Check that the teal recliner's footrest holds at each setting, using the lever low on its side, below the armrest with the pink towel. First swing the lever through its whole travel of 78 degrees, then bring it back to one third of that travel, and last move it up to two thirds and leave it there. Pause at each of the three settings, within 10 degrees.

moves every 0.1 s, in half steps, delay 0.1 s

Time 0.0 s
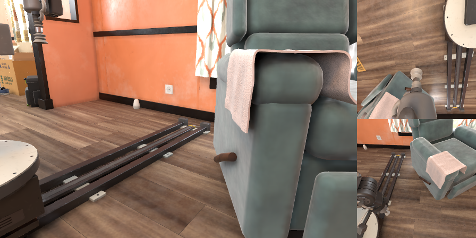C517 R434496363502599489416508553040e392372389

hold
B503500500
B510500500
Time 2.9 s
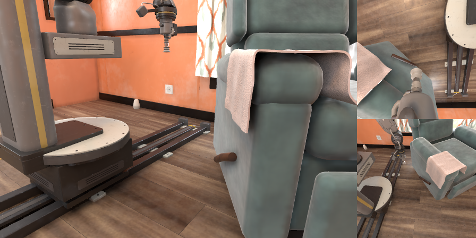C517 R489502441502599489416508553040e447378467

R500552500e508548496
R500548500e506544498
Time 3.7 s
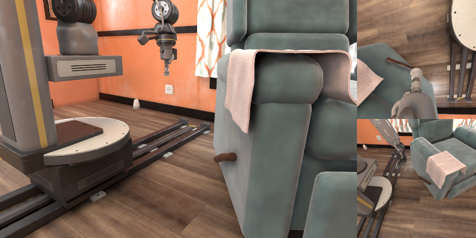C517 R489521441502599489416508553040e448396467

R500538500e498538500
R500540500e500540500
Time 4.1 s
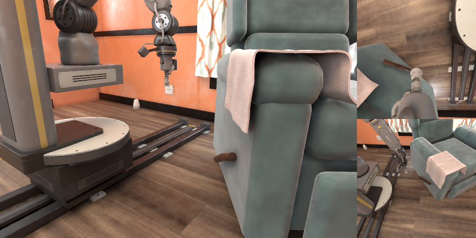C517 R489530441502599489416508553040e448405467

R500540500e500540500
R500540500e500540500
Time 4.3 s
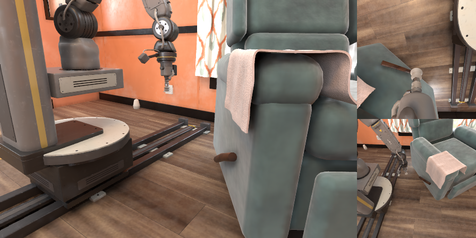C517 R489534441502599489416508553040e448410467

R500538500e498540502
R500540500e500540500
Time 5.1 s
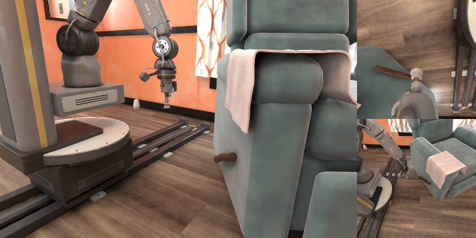C517 R489546441502599489416508553040e447422467

hold
hold
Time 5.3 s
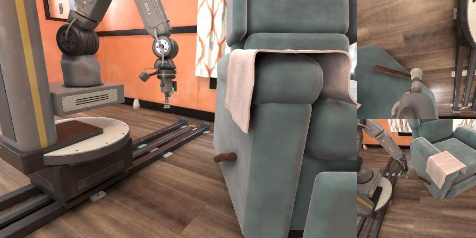C517 R489546441502599489416508553040e447422467

R500502500500532496500
R500502500502568492500
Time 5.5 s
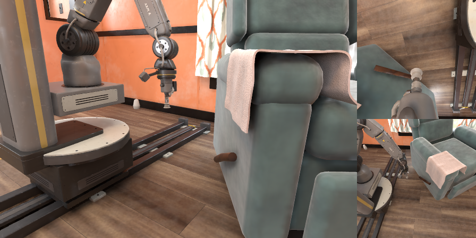C517 R489546441502599489422509562040e447422468

R500500502502590490500
R500500500502602488500
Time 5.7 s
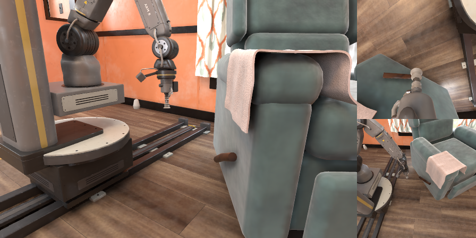C517 R489546441502599489447511584040e448423471

R500500500502606488500
R500500500502606488500
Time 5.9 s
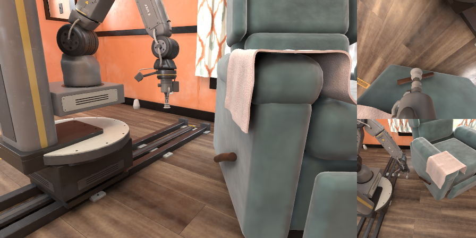C517 R489546441502599489486512598040e450423474

R500502500502606488500
R500502500504608488500
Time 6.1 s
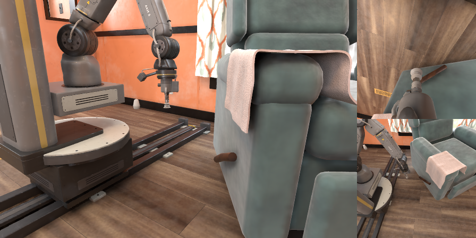C517 R489546441502599488526511596040e451424477

R500500500502608488500
R500502502502600488500
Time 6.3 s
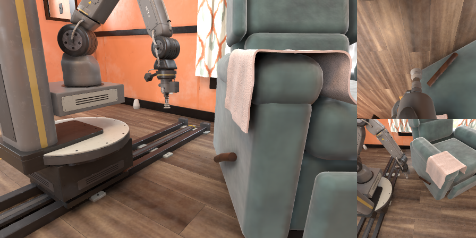C517 R489546441502599489563507577040e452425481

R506514508502568484500
R514524512500534480500
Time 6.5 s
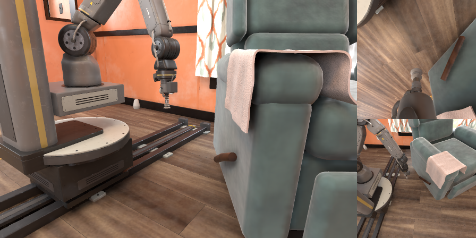C517 R489547442505599489583503556040e453425482

R518534518500520476500
R520540520500520474500
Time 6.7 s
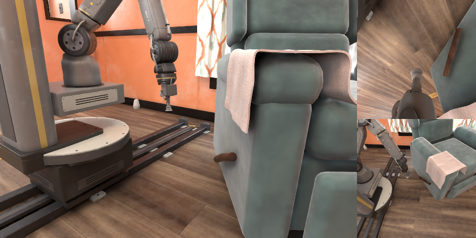C517 R491551444513598488587495549040e454426479

R518542520500520472500
R518542522502520472500
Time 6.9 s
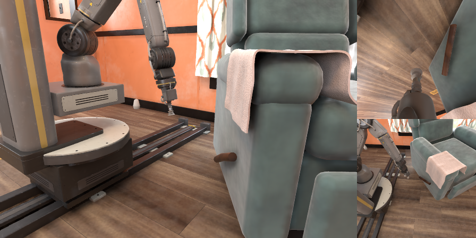C517 R493556446521597486590486542040e454427470

R520540522504522472500e490534370
R524538522504520470500e496550382
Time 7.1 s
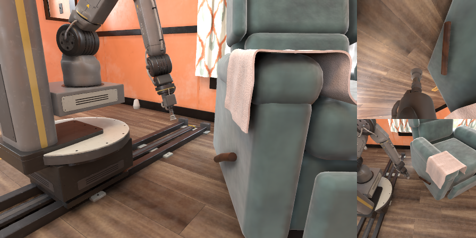C517 R495560448530594485591477534040e453431456

R524538522507520468500e502562394
R524538522509520468500e506572406
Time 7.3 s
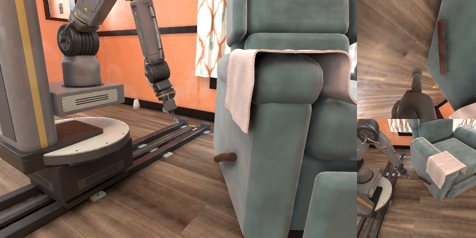C517 R499566451542589484590462524040e454437445

R524540524509518468500
R522542524511518468500
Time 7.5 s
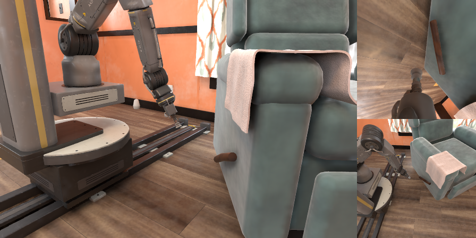C517 R501569453549586484587454518040e455446436

R522542522512518470500
R522540522512516470500
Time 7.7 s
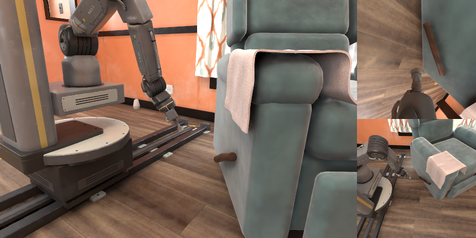C517 R503574456557581484582444510040e456456429

R520542522512516470500
R520542522512516470500
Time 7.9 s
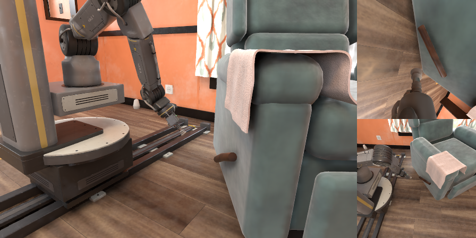C517 R505578458565574484576435502040e457466425

R520540524514514470500
R520542524514514470500
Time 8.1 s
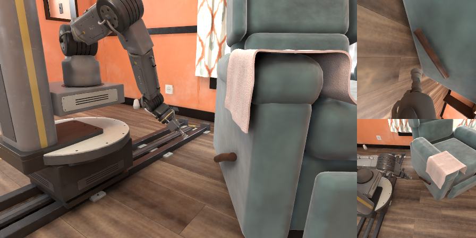C517 R508583461572568484568427494040e458477422

R520542522516514470500e496602484
R520542520516512470500e490600488
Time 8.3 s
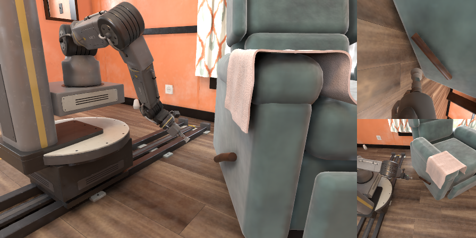C517 R510587464578560483558420485040e458488420

R520540520516510470500
R520540522518510470500
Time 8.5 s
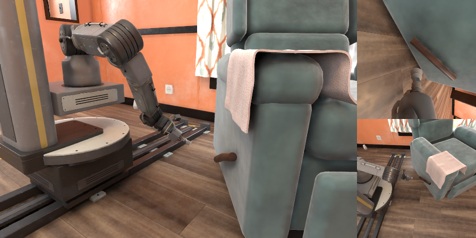C517 R512592466584552484548415478040e457499420

R520542524518508470500
R520542522518508470500
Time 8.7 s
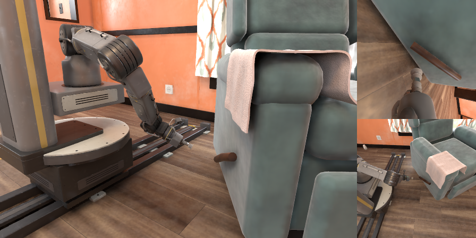C517 R515596469589543484537412470040e456509421

R518538520518506472500
R516532518516504476500
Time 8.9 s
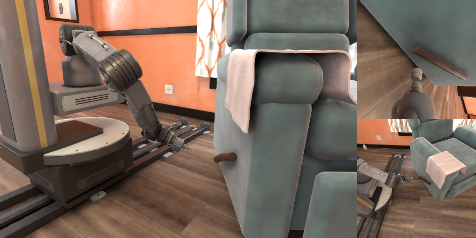C517 R517601471593535484527411463040e455517424

R514526514512502482500
R510518510510502488500e506528520
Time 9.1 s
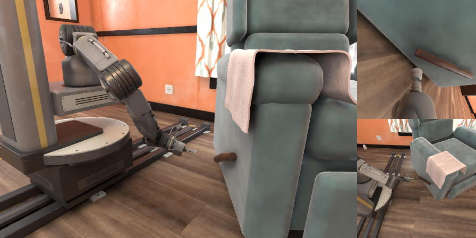C517 R518604472595528485520411458040e455523426

R504510506506502494500
hold
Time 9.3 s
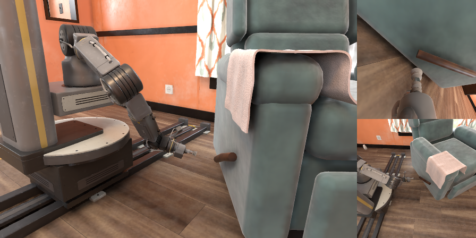C517 R519605473595526485517412455040e455524428

hold
hold
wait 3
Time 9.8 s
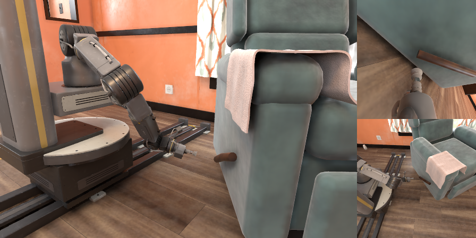C517 R519605473595526485517412456040e455524428

hold
R524508480
R549518459
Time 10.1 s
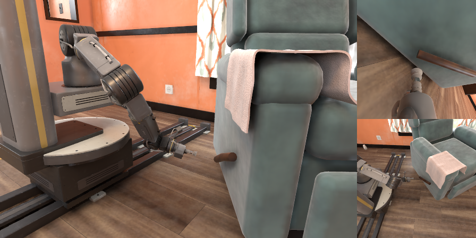C517 R521606471595526485517412456040e456524428

R563524445
R569528443
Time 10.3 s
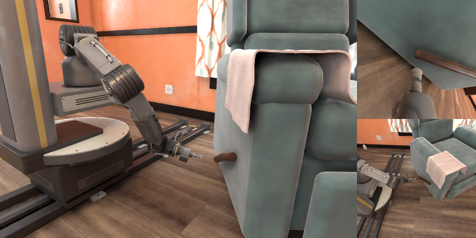C517 R528608465595526485517412456040e457524429

R569528459e527502532
R562522479500500500500e533504541
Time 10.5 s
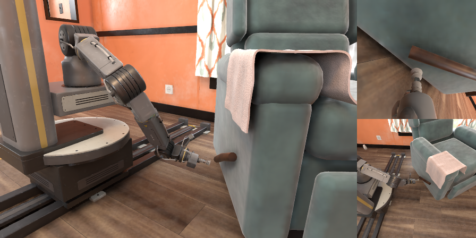C517 R536612460595526485517412456040e459525432

R552512491
R538504497
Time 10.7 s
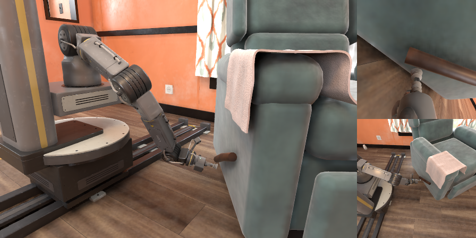C517 R543613459595526485517412456040e462526436

R520486508
R508468520
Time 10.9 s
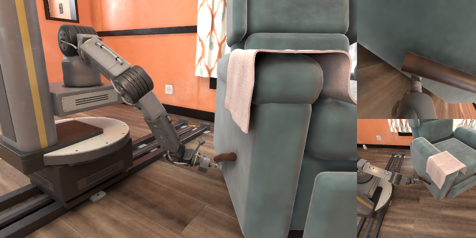C517 R544612460595526485517412456040e463525436

R502448528
R505426538
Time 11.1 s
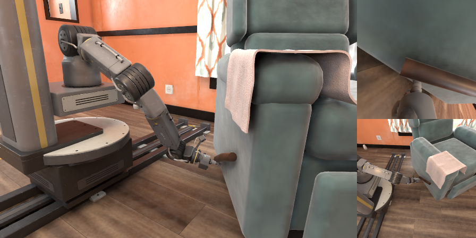C517 R544608462595527485517412455040e464522435

R507414538
R507408534
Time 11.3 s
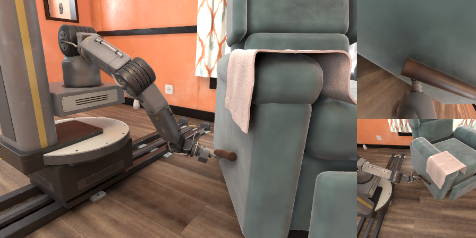C517 R544601466595526485517412455040e465517433

R510406526
R510404520
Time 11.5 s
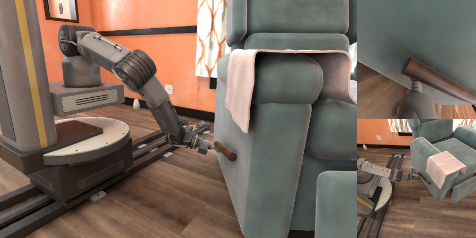C517 R543593468595527486518413455040e465511432

R510400514
R512396508e498430482
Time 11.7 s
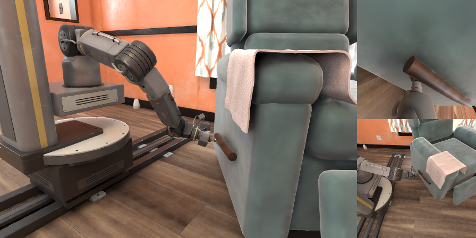C517 R543585469595527486518413455040e465504429

R512396500e490432478
R512396492e490426482
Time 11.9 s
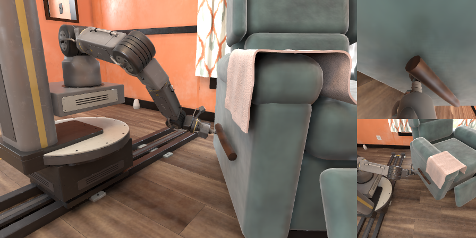C517 R543576469595527486518413455040e464498427

R510398484
R510398478
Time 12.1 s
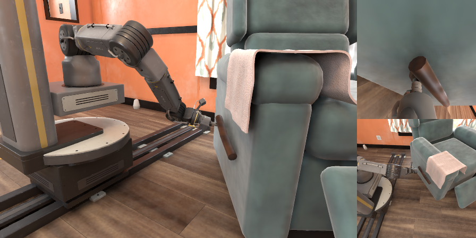C517 R543566467595527486518413455040e463490425

R510400470
R511402462
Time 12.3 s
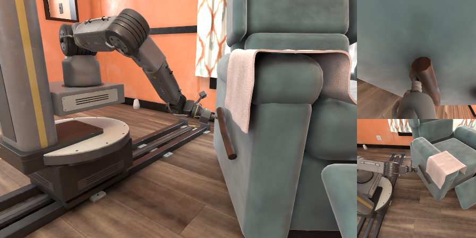C517 R543558465595527486518413455040e460483423

R509404454
R509408450
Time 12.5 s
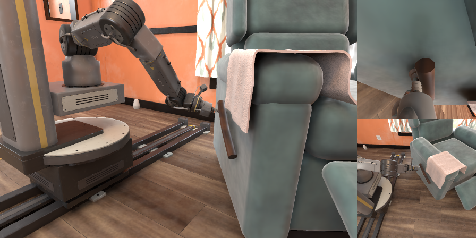C517 R543552462595527486518413455040e457476421

R509420450e458438483
R509432454
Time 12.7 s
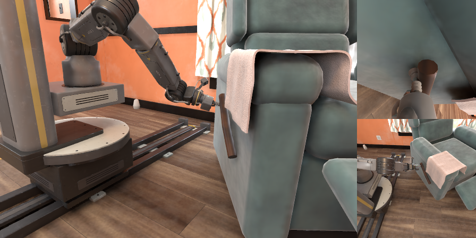C517 R544546457595527486518413455040e453471419

R507446462
R506456470
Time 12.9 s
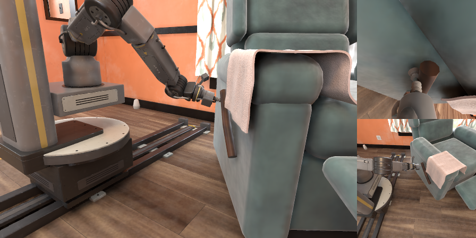C517 R543542454595527486518413455040e450468418

hold
R506476488
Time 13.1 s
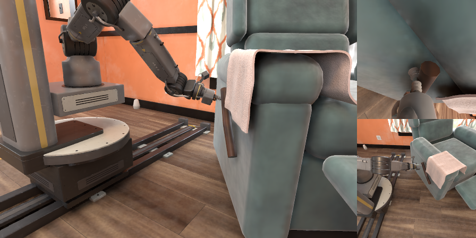C517 R543541453595527486518413455040e450467418

R504490504
R496504522
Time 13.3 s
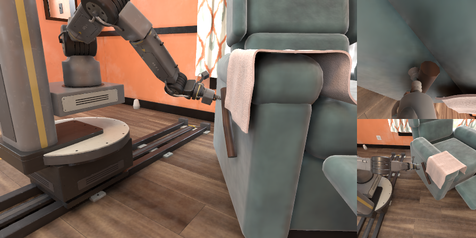C517 R543541455596525485516412455040e450468418

R474504524
R452500515
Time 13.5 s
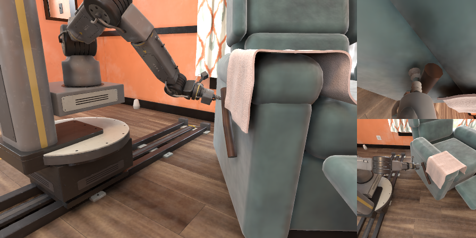C517 R541542457595526485516412456040e451468418

R454494501
R466492491
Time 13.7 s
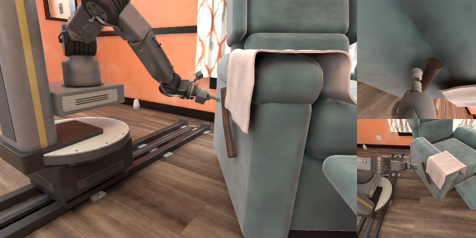C517 R536541457595526485517412456040e449466417

R482494494
R494498498
